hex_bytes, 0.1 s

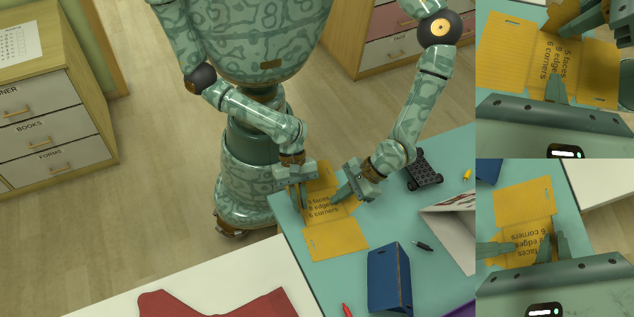R 105 906 519, 13 82 -56, -98 0 -22, 12. L 205 918 539, -60 79 -13, -22 -1 98, 0. Base. Camera 1676, -6 80 60, 100 7 0

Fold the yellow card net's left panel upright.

7E97FF81F800800800E3C800800800800800800FF3800800800
